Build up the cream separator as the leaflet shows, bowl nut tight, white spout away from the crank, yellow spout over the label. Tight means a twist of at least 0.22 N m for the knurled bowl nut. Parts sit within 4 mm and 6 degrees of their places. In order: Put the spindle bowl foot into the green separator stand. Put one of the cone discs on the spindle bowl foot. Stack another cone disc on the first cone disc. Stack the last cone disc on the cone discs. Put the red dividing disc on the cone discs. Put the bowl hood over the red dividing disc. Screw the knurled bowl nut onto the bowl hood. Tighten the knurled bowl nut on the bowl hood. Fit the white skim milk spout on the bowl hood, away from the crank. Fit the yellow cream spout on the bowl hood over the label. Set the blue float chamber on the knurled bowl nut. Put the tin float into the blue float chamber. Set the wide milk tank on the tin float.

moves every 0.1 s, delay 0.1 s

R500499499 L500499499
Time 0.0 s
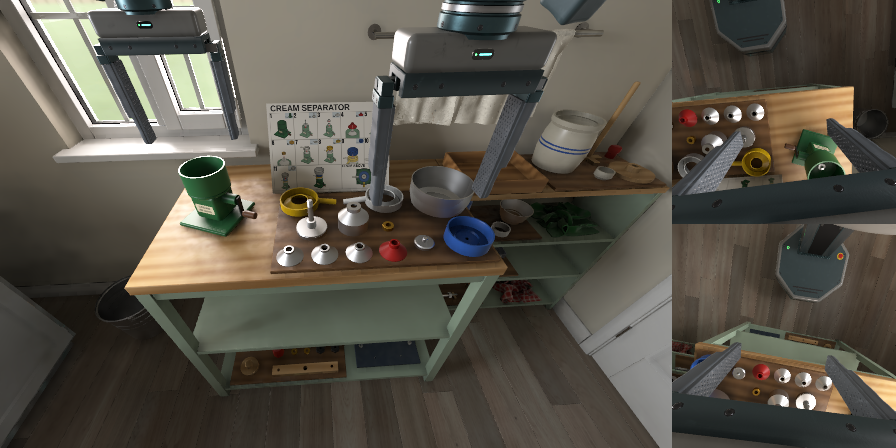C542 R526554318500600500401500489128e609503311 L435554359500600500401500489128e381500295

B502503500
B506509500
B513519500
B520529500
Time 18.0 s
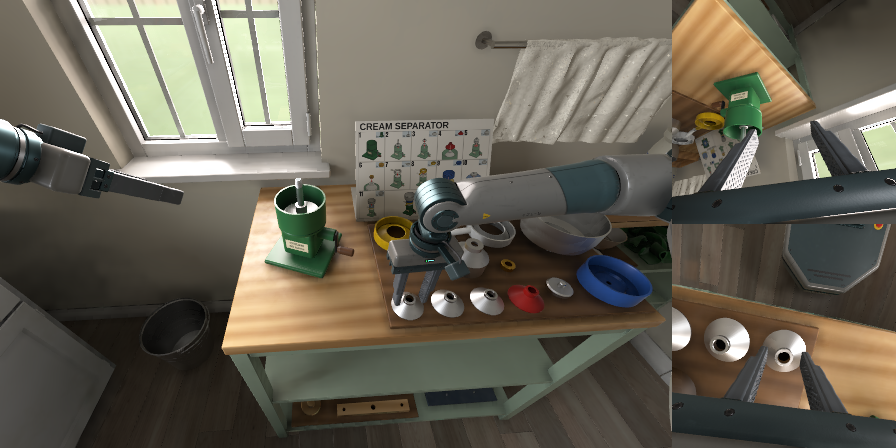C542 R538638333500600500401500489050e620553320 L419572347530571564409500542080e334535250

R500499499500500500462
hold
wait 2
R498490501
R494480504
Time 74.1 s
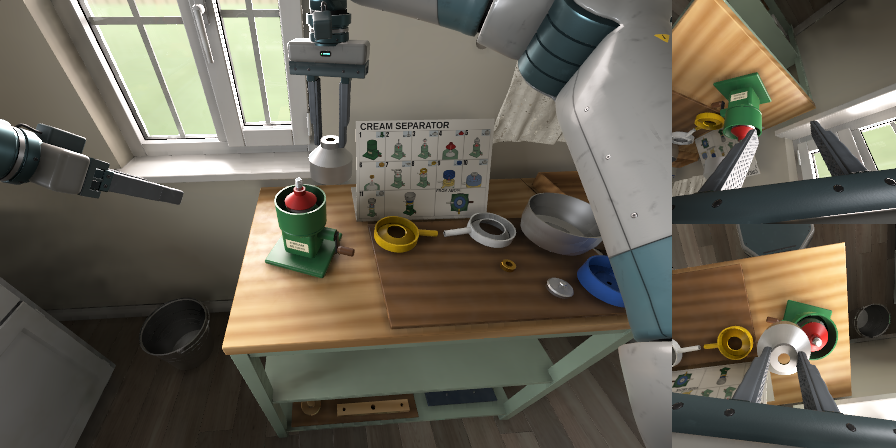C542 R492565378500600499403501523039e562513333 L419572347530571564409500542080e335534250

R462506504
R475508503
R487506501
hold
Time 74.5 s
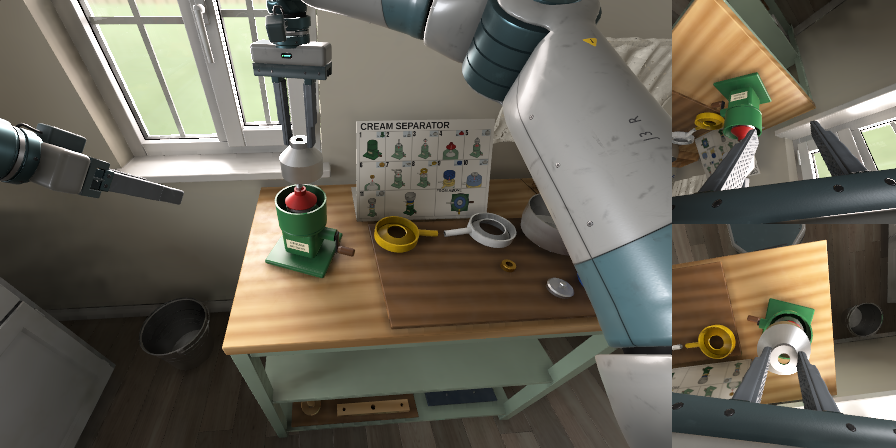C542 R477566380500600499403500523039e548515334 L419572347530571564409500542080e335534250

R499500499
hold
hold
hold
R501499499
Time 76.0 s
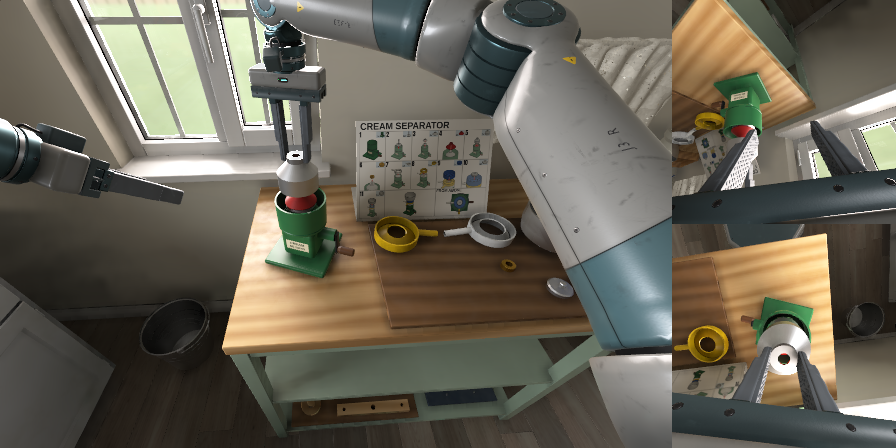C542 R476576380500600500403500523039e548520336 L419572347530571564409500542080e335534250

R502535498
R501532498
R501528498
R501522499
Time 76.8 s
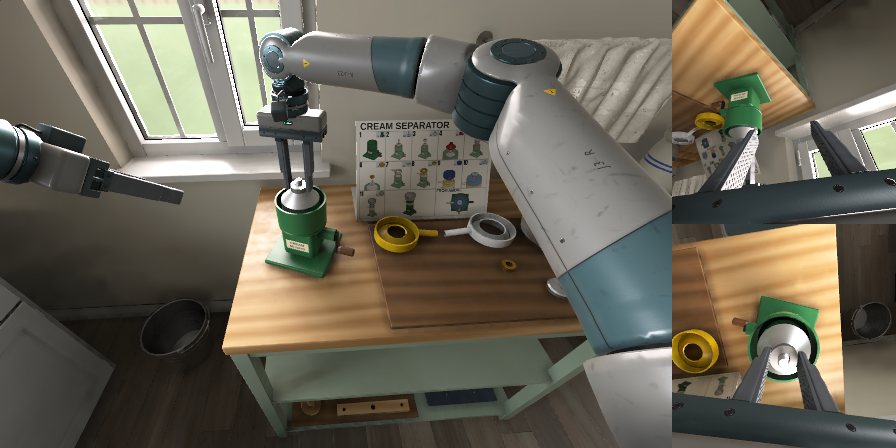C542 R475594380500600500403500523039e550529339 L419572347530571564409500542080e335534250

hold
R502501499500500500517
hold
hold
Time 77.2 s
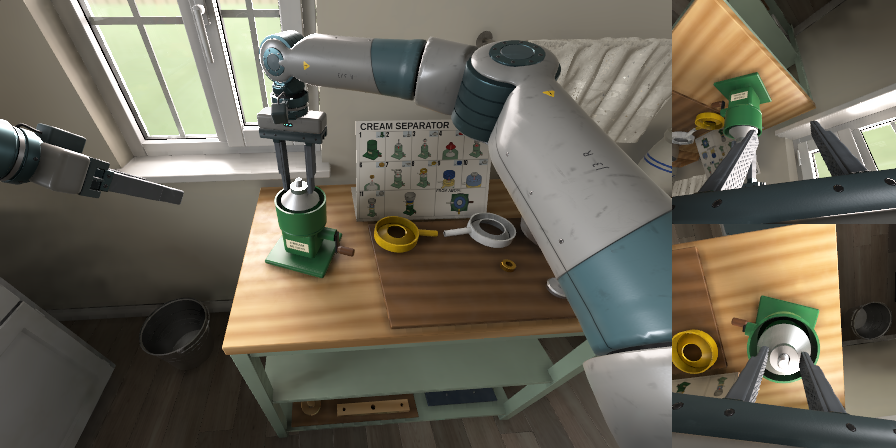C542 R475595380500600500403500523056e550529339 L419572347530571564409500542080e335534250

hold
R501494498
R501485498
R502475498
R505468498e497482495
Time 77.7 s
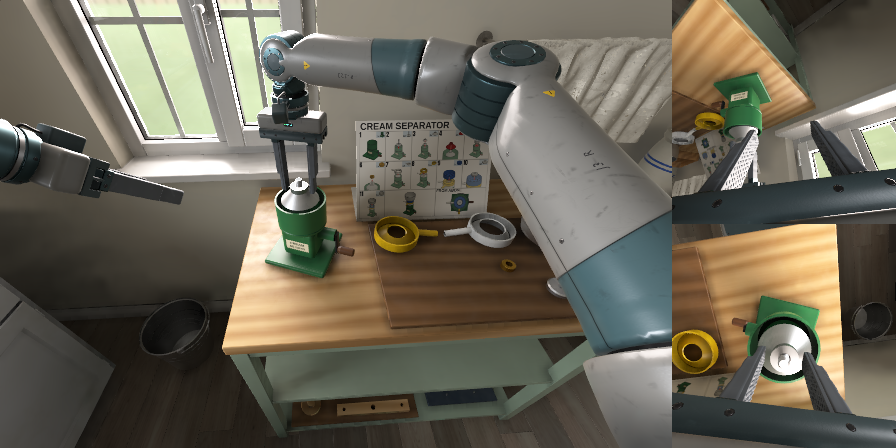C542 R476594380500600500403500523056e550529339 L419572347530571564409500542080e335534250

R516467497500501500500
R535472495
R553479492500502500500
R567487490500502500500
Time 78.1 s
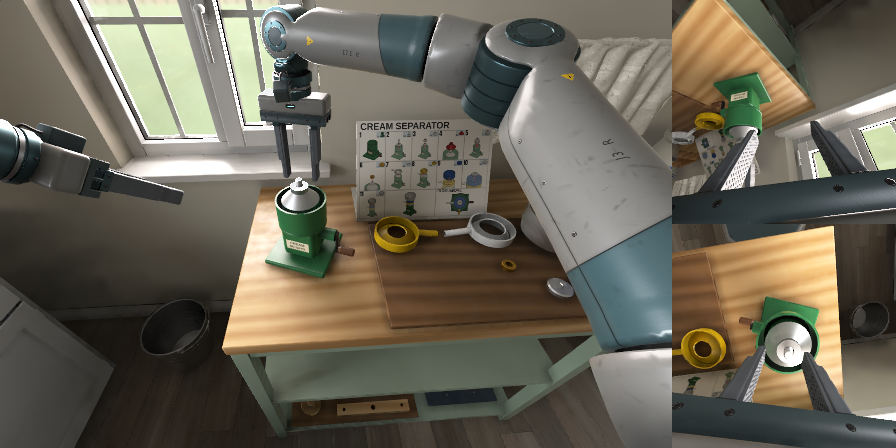C542 R479585380500600500403500524056e553523337 L419572347530571564409500542080e335534250

R574493489500503500500
R577499489
R576505488499503500500e570504486
R576510488
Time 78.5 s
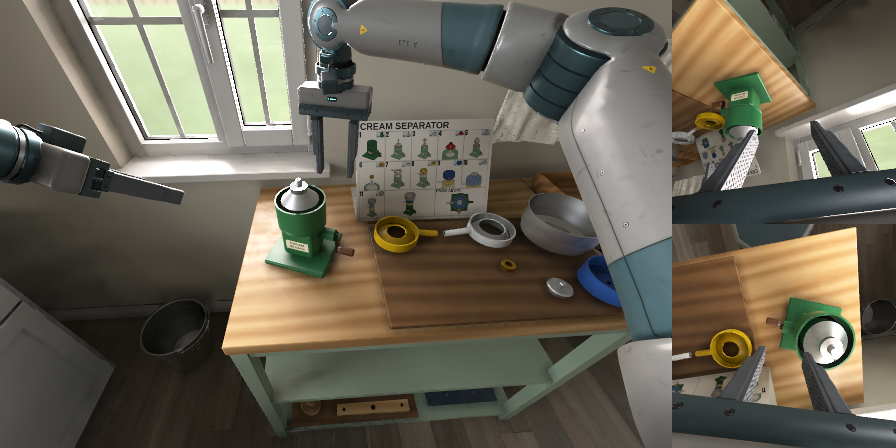C542 R499582377500600501404500526056e574521335 L419572347530571564409500542080e335534250

R574517488499503500497
R573523489
R571529489500503500500
R570532489
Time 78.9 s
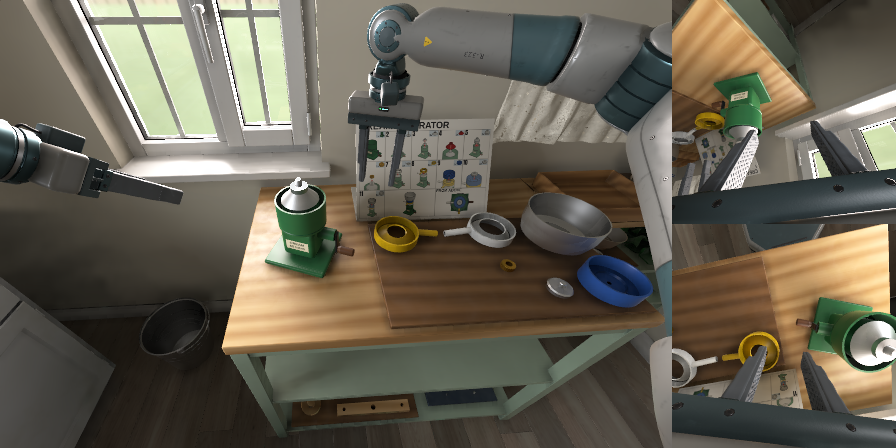C542 R522586374499600500404499529053e595524329 L419572347530571564409500542080e334535250

R569534489499503500500e554522476
R569535489e551521474
R568536489499503500500
R568536489500503499500
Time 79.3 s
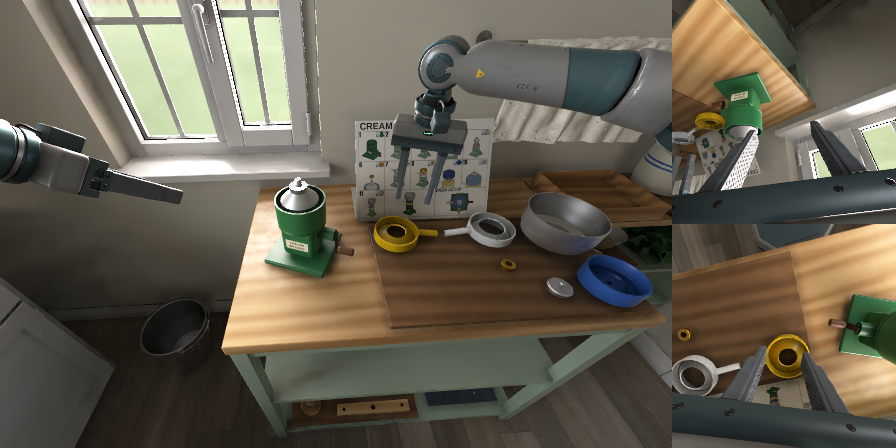C542 R543596371499600500405499531053e613531322 L419572347530571564409500542080e334535250

R568536489500503499500
R567536489
R567536490500502500500
R567536489500503500500e537521465
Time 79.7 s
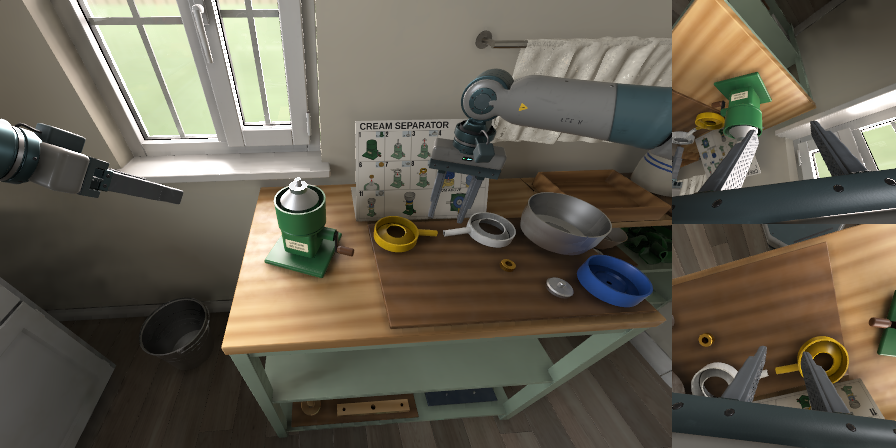C542 R563607368500600500406500534053e628538312 L419572347530571564409500542080e334535250

R567536490
R567536489500503500500
R566535490
R564535490500503499500
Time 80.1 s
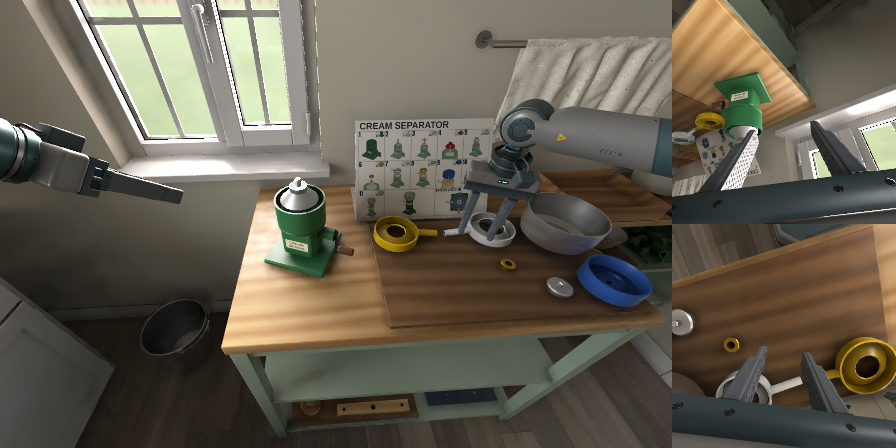C542 R583619365499600500407499536053e639545300 L419572347530571564409500542080e334534250

R558533491
R550531492500502499500
R539526493
R527521495501501500500
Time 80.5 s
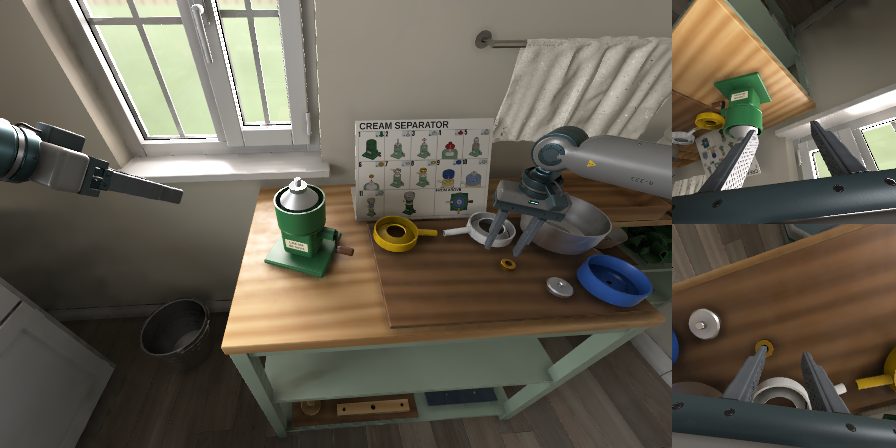C542 R602629362499600499408500539053e646551291 L419572347530571564409500542080e334534250

R517515496501501500500
hold
hold
hold
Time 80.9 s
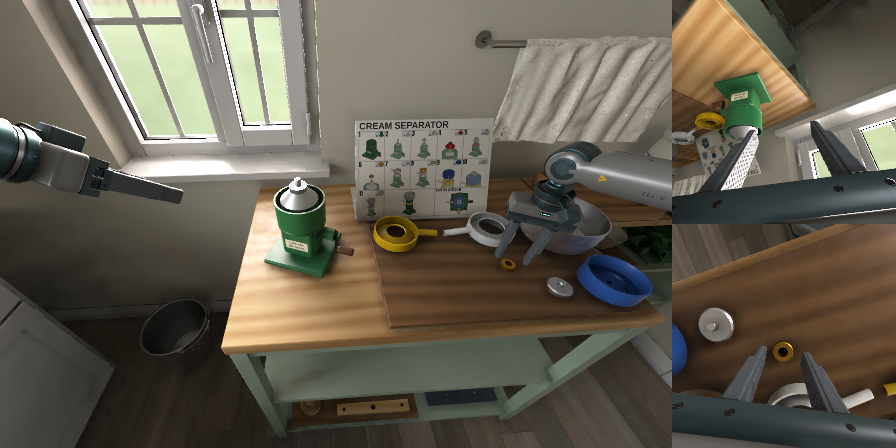C542 R609635361499600500408499540053e649553287 L419572347530571564409500542080e334534250

hold
R499502499
R499505499
R498511499e497500505
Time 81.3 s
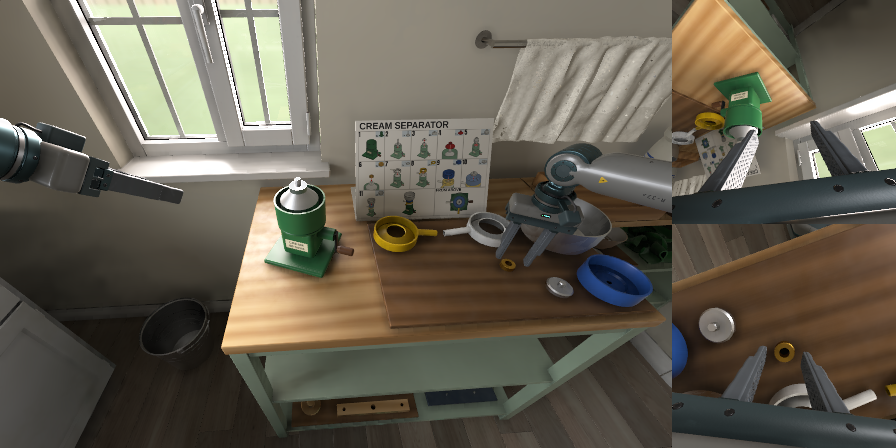C542 R609636361499600500408499540053e649553287 L419572347530571564409500542080e334534250

R499515500
R499516500
R500515499
R500510498
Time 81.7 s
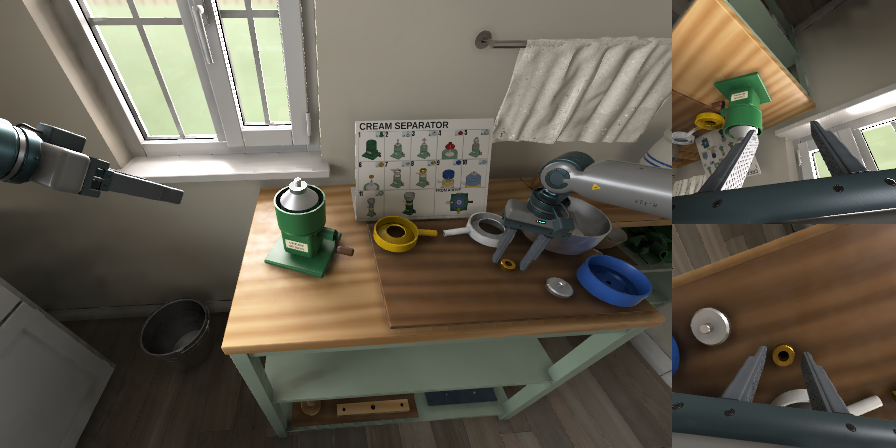C542 R609641361499600500408500540053e648554288 L419572347530571564409500542080e334534250

hold
hold
R499500499500500500460
R499500499500500500460
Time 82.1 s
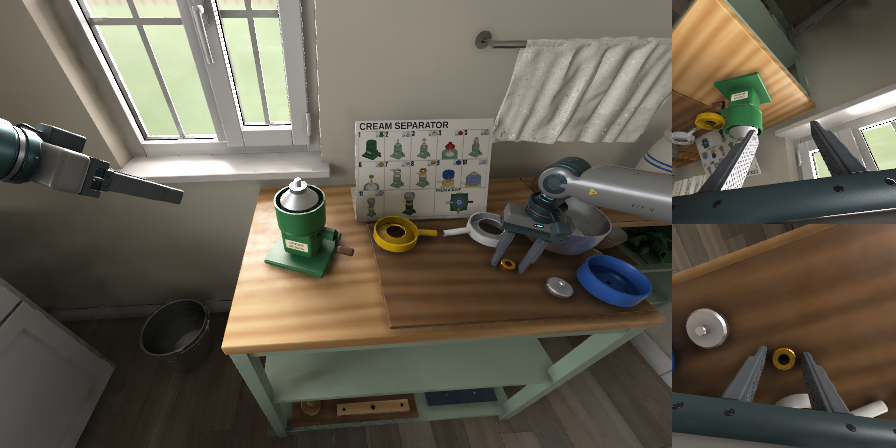C542 R609643361499600500408499540050e648555288 L419572347530571564409500542080e334535250

R500500500500500500465
R500499499
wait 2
R495491500500499500500
R488482501500497500500
R474470503500494500500
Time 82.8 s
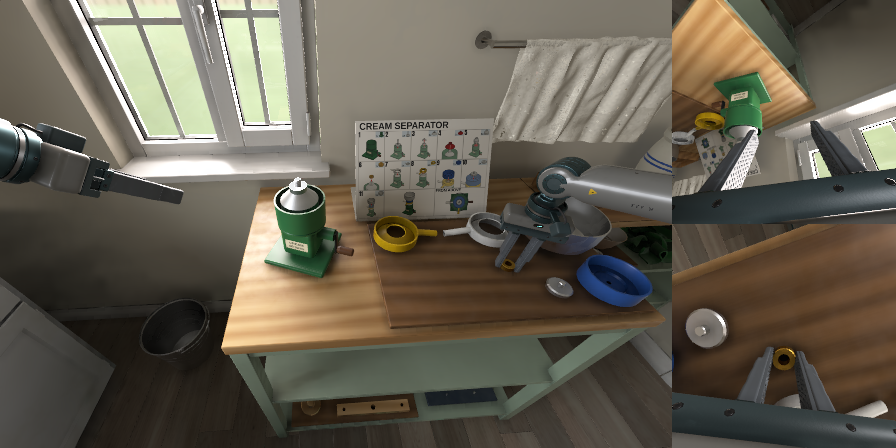C542 R609643361499600500408500540032e648555288 L419572347530571564409500542080e334535250

R461462504500491500500
R449457506500489500500
R442456507500488500500e477479532
R438457508500488500500
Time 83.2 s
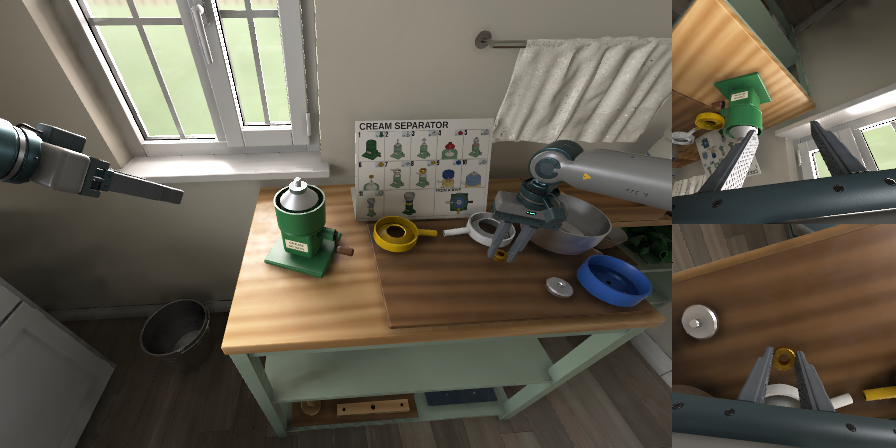C542 R599633363499600500405499533032e645552292 L419572347530571564409500542080e334534250

R435458508500488500500
R435459507500487500500
R434459508500487500500
R434459507500487500500
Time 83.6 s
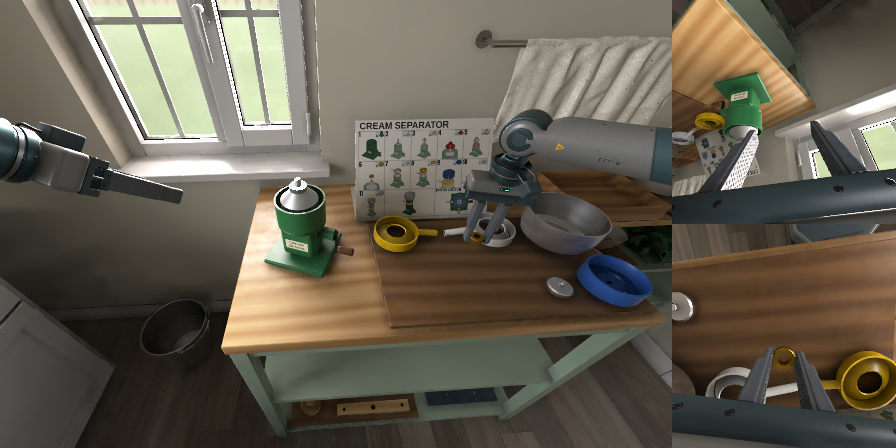C542 R580620365500600500402500520032e637545303 L419572347530571564409500542080e334534250

R434459508500488500500
R434459508500488500500e455476536
R435459508500488500500e452473534
R434459507500487501500
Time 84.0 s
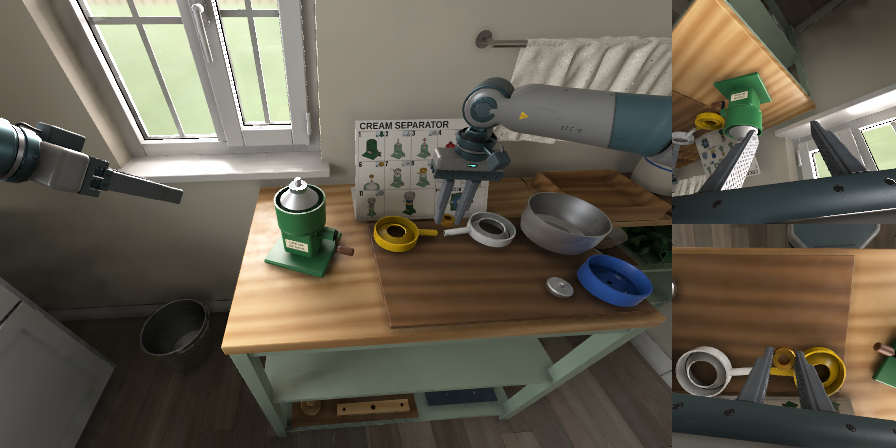C542 R560608368500600500400500507032e625539314 L419572347530571564409500542080e334534250

R434459508500487501500
R434459507500487501500
R435459508500487500500
R434462508501487500500
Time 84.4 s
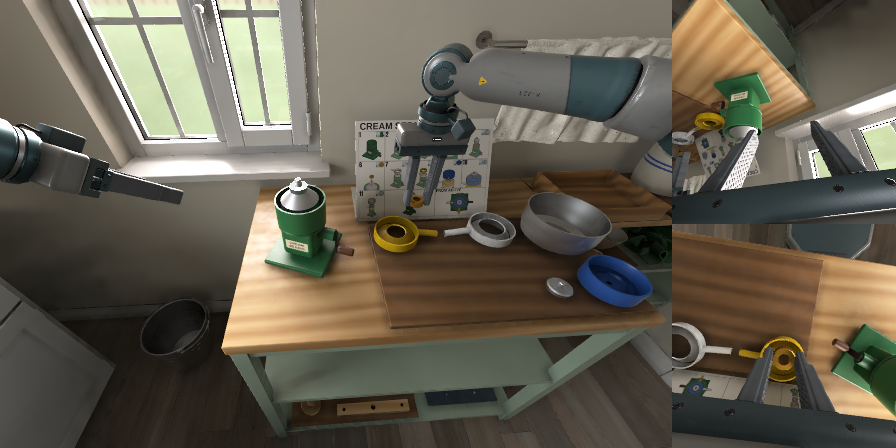C542 R540596371500600499400500493032e610531323 L419572347530571564409500542080e334534250

R432465508501488500500e437479522
R430470508501488500500e433482521
R428476508500488500500e430486519
R426483508500487501500e428492518
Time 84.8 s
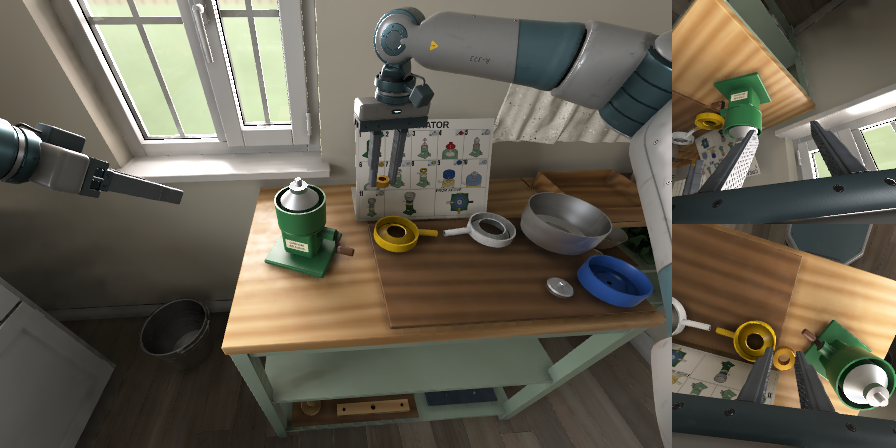C542 R519585374500600500402500480032e592524330 L419572347530571564409500542080e334534250

R425490509500487501500e427496515
R427496509501488501500
R430499508501489501500
R438502507501490501500
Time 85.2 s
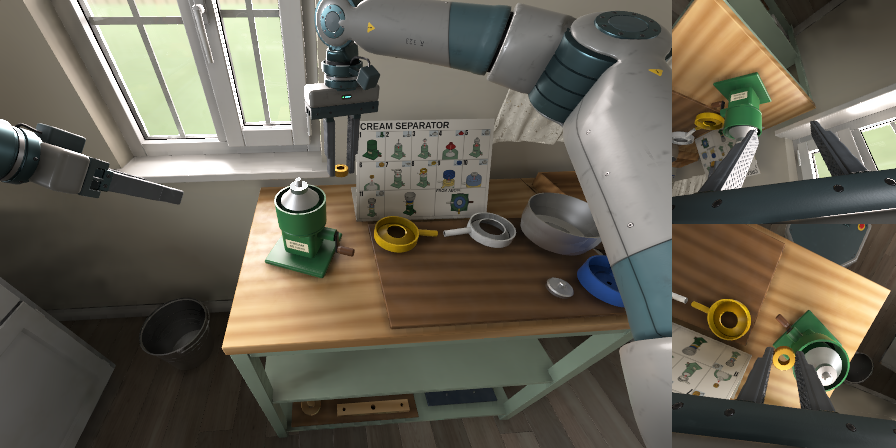C542 R497581377500600499406500467032e570522336 L419572347530571564409500542080e335534250

R448504506501491501500
R462506504501493500500
R474507503501495500500
R486505501
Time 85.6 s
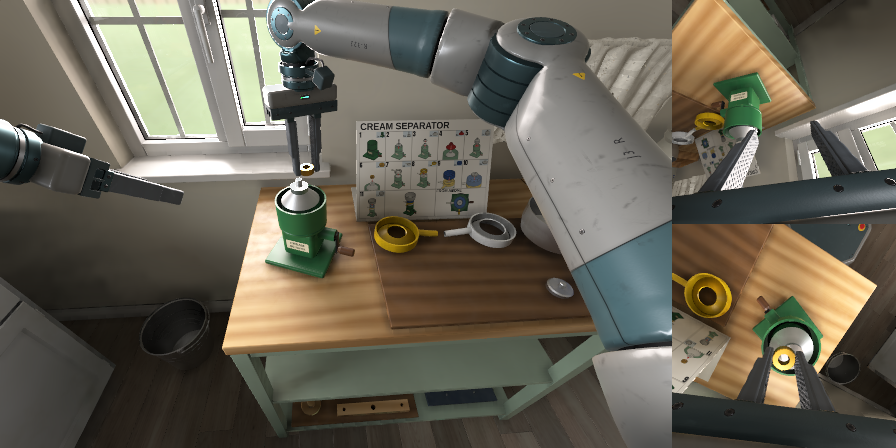C542 R479582380500600499409500458032e553524337 L419573347530571564409500542080e335534250

R494503500
hold
hold
hold
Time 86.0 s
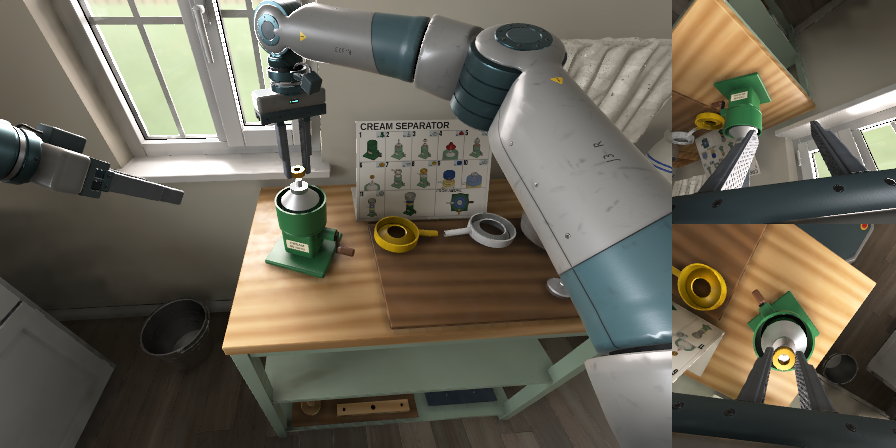C542 R475584380500600500410500456032e549525338 L419572347530571564409500542080e335534250

hold
hold
R502498499
R503498498
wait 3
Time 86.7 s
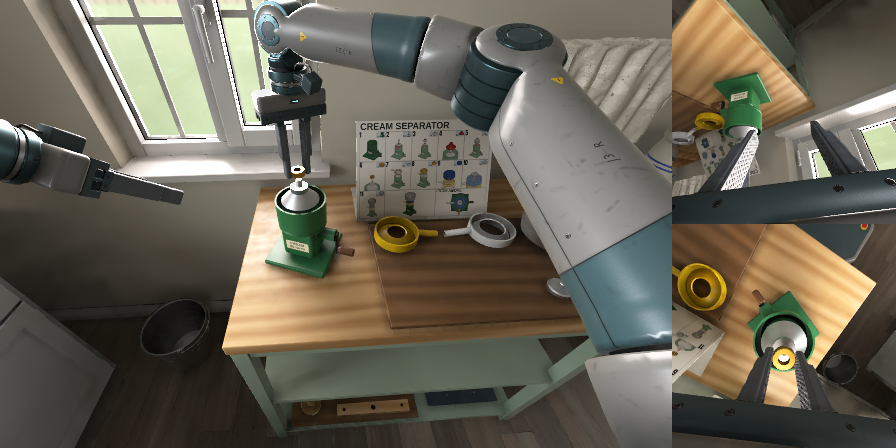C542 R476584380500600500410500456032e549525338 L419572347530571564409500542080e335534250

hold
R501501499
R501504499
R501508498
R502511498
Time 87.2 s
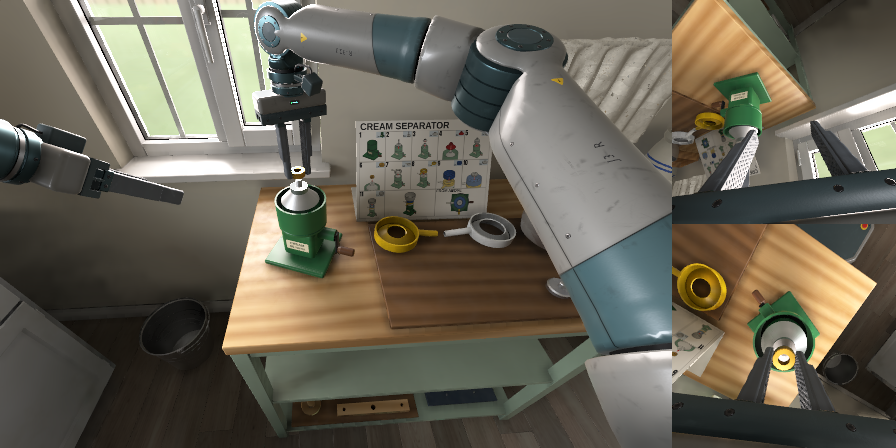C542 R476585380500600500410500456032e549525338 L419572347530571564409500542080e335534250

R502512498
R502512499
R501510499
R501509499
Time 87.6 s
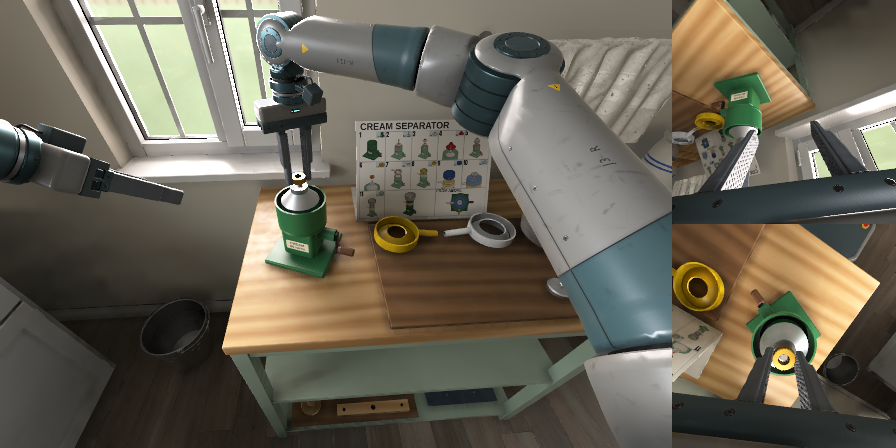C542 R476588380500600500410500456032e550527338 L419572347530571564409500542080e335534250

hold
hold
hold
hold
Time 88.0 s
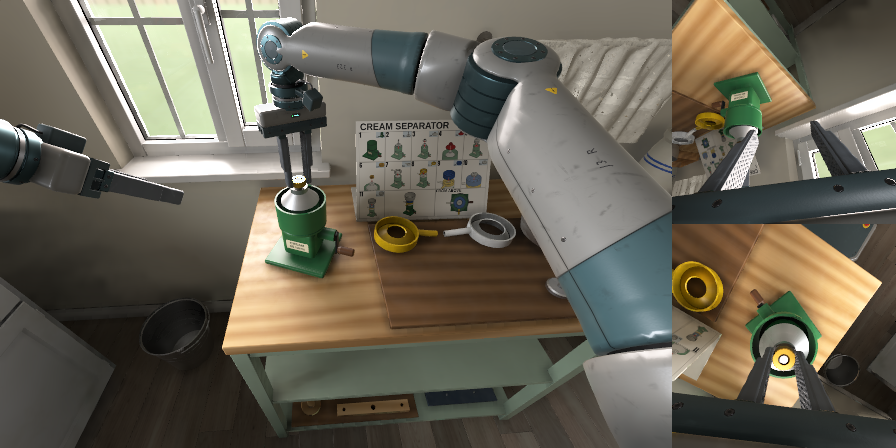C542 R476590380500600500410500456032e550528339 L419572347530571564409500542080e335534250

R501502499500508501500 L508502504505504497500
R501502499500518501500 L515505508510508495500
R501502499500538500500 L522508512515512492500
R501502500500556500500e496493498 L525509514518514490500
R501502500500569500500 L526509514519515489500
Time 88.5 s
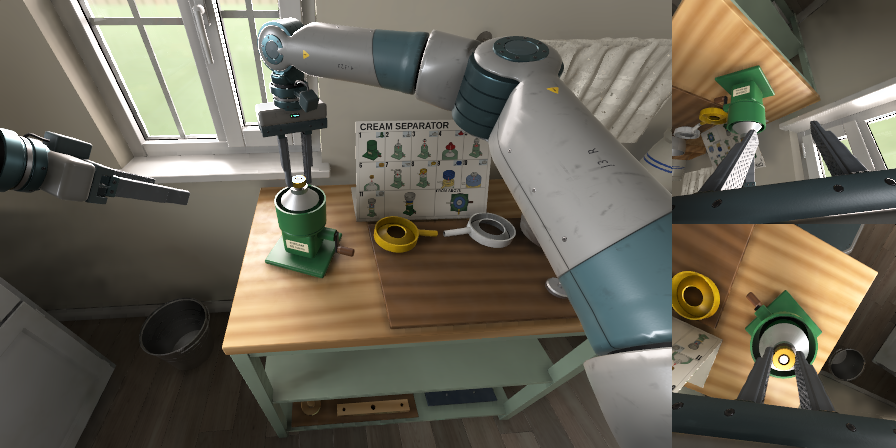C542 R476590380500600500405500470032e550528339 L422574349536565567412500548080e334538249

R501502499500575500500 L527509513519515488500
R501501499500578500500 L527509513518515487500
R501501499500579500500 L528509512518516486500
R501501499500579500500e495489496 L527509512517516485500
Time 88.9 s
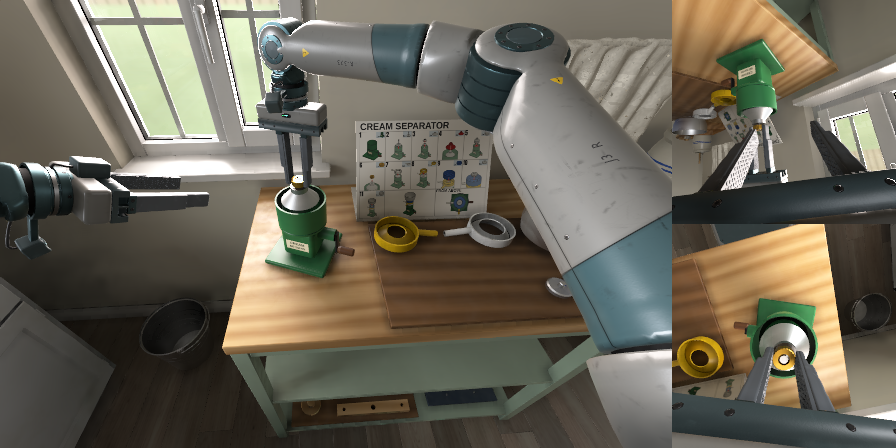C542 R476590380500600500409500542032e550525338 L430577354554546570421500561080e332546248

R501501499500579500500 L527508511517516484500
R502501499499579500500 L526508512516515484500
R502501499499579500500 L525508512515514484500e510495533
R502501499499579500500 L524507510514513485500
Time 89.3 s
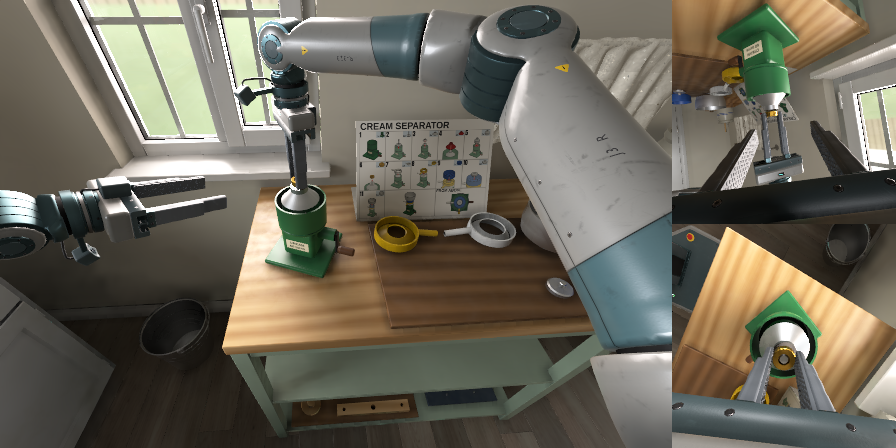C542 R476590380500600500469500595032e550521336 L438580357571524566432501574080e333550252

R502501499499579500500e491487495 L523508508511512486500
R501501498499579499500 L526512510508510489500
R501501498499579499500 L530517515505506493500
R501501498500579499500 L533521519503503496500
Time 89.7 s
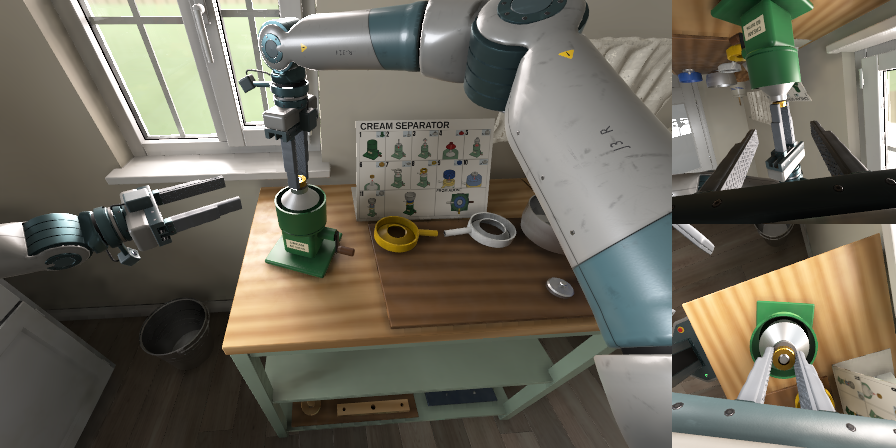C542 R476590380499600500549500587032e548516335 L445582361582505557442500582080e337550262

R502501498500579500500 L534522520
R502501498500579500500 L529519517e517518533
R501501498500579500500e488486492 L522514513e514514525
R501501498499579500500 L514508507
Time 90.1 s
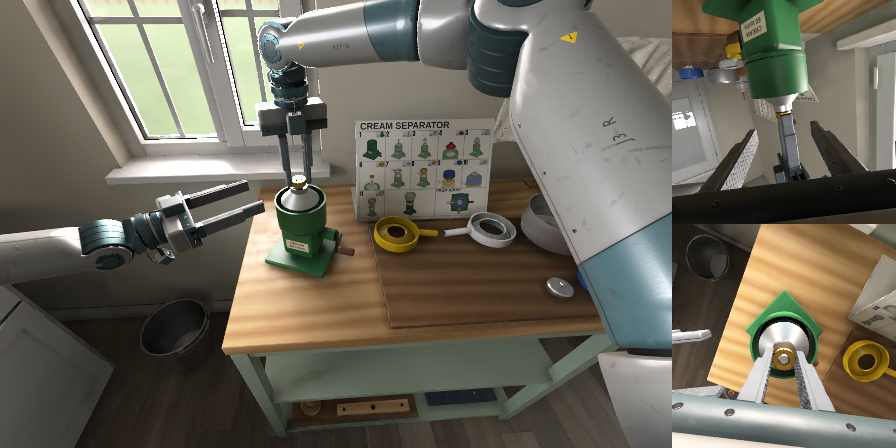C542 R476590380499600500598501522032e546512332 L455589367583500555445500583080e342557274

R501501498499579500500
R501501498499579500500
R501501498499579499500
R501501498499579499500e480485489
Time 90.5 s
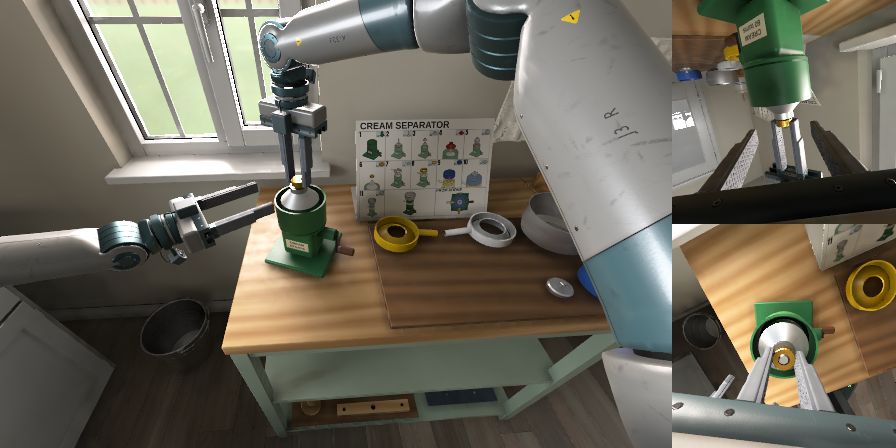C542 R476590380499600500582501443032e543506329 L458591369583500555445500583080e344559277

R501501499499579499500
R501501499500578499500
R501500499500576499500
R501500499500562499500
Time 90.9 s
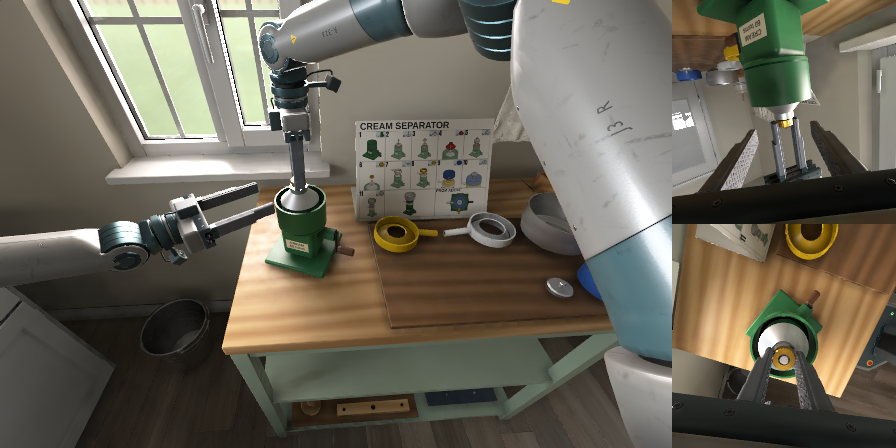C542 R476590380499600500513500401032e538501326 L458591369583500555445500583080e344560277

R501501499500546500510
R501500499500527500500
hold
R502499499
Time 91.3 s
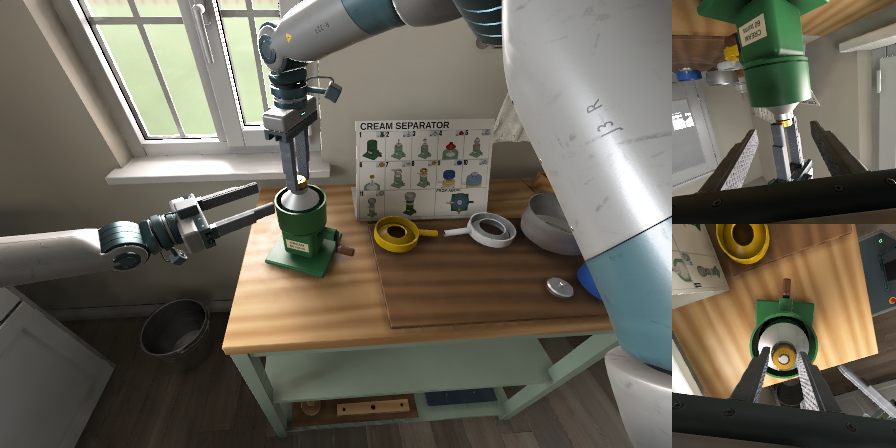C542 R475590380500600500458500409042e534498323 L458591369583500555445500583080e344559277

R502499498500500500500
R502499498500492500500
R501499499500481500500
R501499499500463500500e512517513
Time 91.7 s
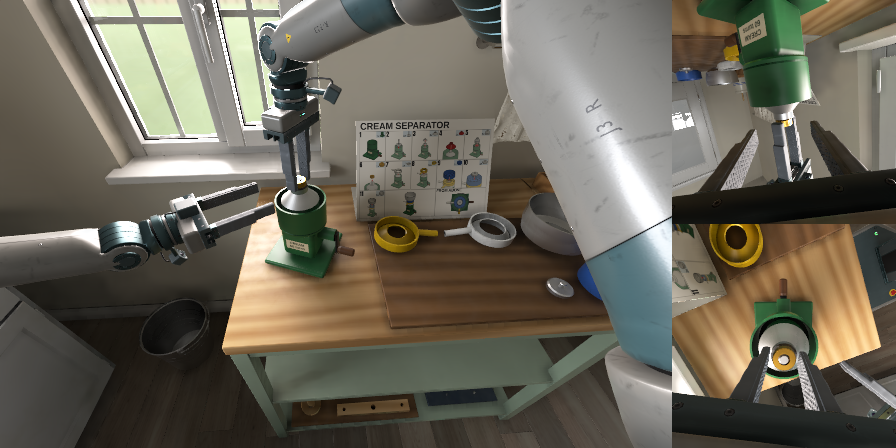C542 R476590380500600500455500411042e534497322 L458591369583500555445500583080e344559277

R501499499500447500500e519524519
R501499499500435501500e524531523
R502499500500429501500
R502499500500427501500
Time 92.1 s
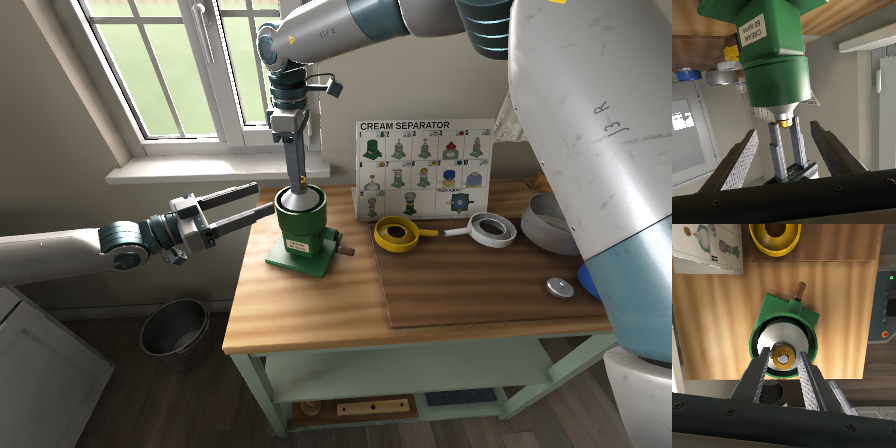C542 R476590380500600499500499400042e539502326 L458591369583500555445500583080e344559277

R502499499501427501500
R501499499501427501500
R501499499501426501500
R501499499500426500500 L502499499
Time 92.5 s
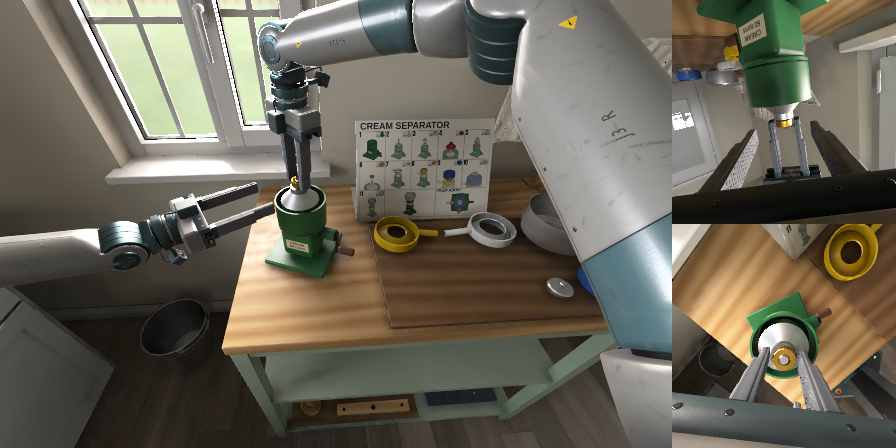C542 R476590380500600500569500428042e545509331 L458591369583500555445500583080e344559277

R502499499500426500500
R502499499500426500500
R501499499500426501500
R501499499500426501500
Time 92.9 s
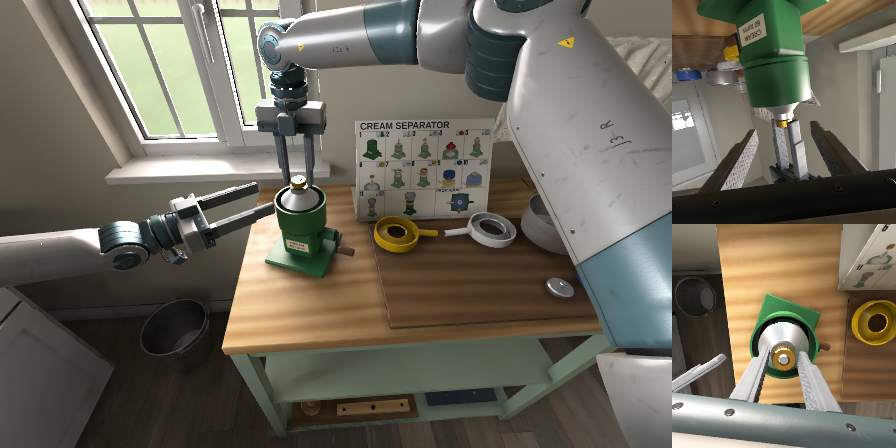C542 R476590380500600500600500498042e547514333 L458591369583500555445500583080e344559277

R501499499500426501500e502516506
R502500499501426501500
R502499499501426501500
R501500498501426501500
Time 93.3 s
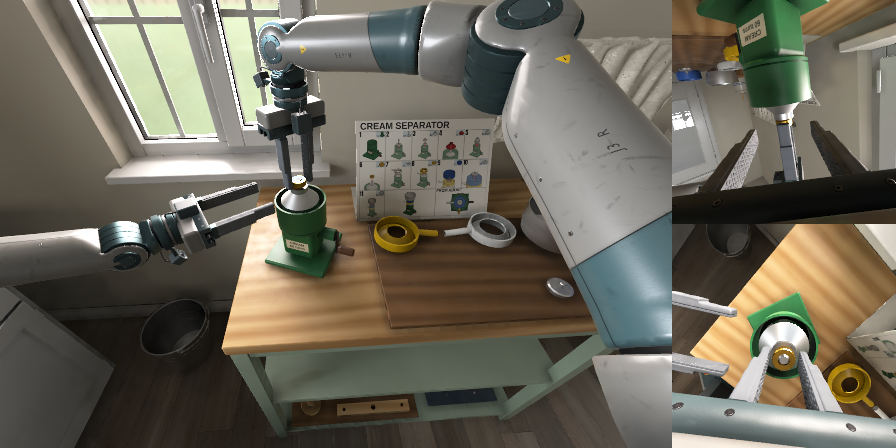C542 R476590380500600500572500569042e549519335 L458591369583500555445500583080e344559277

R501499498500426500500
R501499498500426500500e497513504
R501499499500426500500
R501499499500426500500
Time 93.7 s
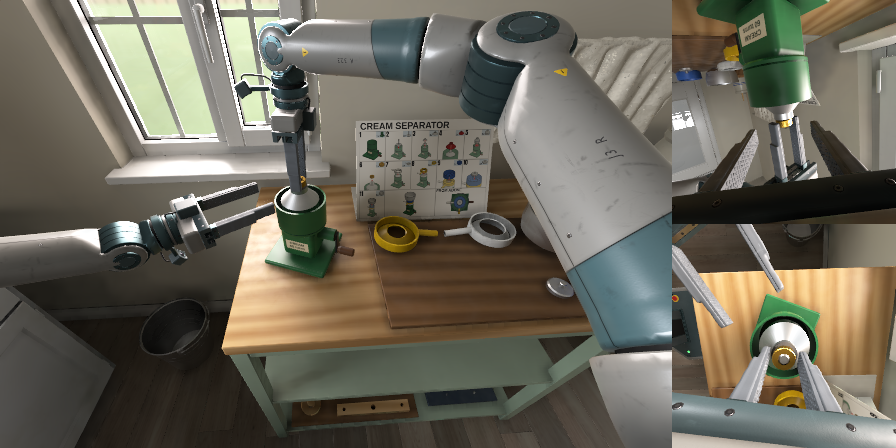C542 R476590380500600500503500600042e550523337 L458591369583500555445500583080e344559277

R501499499500426500500e498509502
R502500499500426500500
R502499499500426501500e498506502
R502499499500425501500
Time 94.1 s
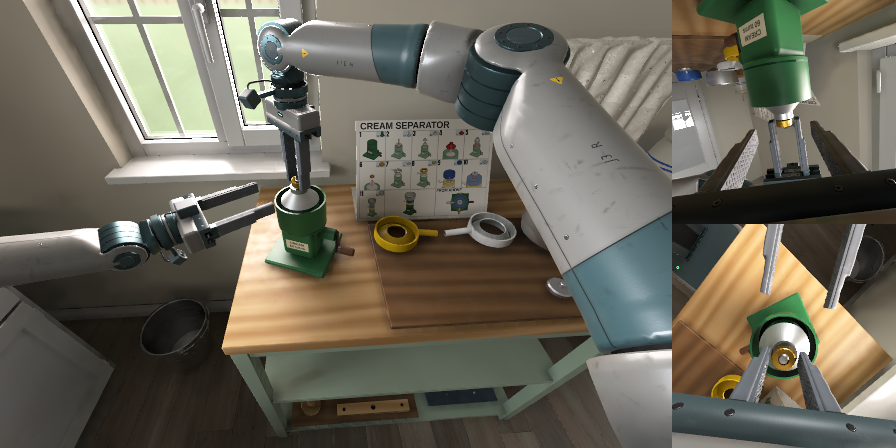C542 R475590380500600500431500573042e550525337 L458591369583500555445500583080e344559277

R501499499500425501500
R501499499501426501500
R501499499501426500500
R501499499501426500500
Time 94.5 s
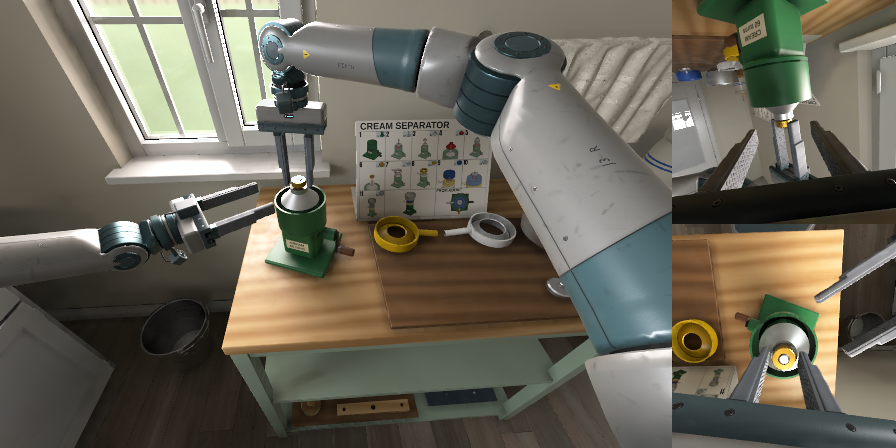C542 R476590380499600499400499503042e550528338 L458591369583500555445500583080e344560277

R501499499501428500500
R501499499500441500500
R502500498500457500500
R502499499500474500500
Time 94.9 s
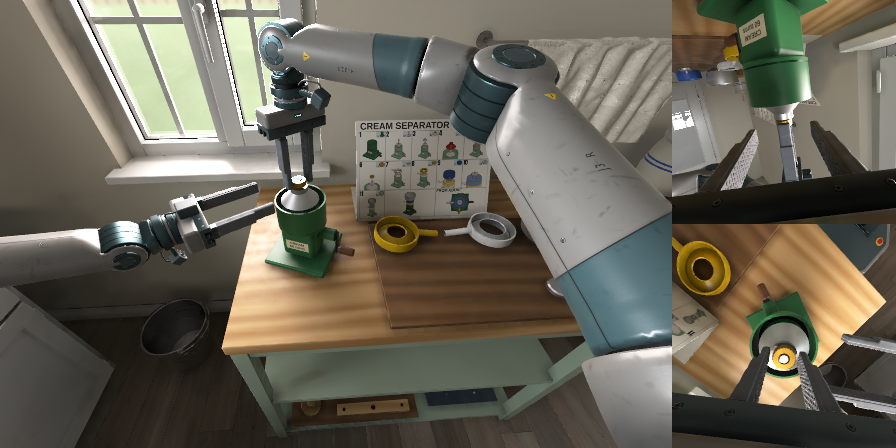C542 R476590380500600500425500434042e550531339 L458591369583500555445500583080e344559277

hold
hold
hold
hold
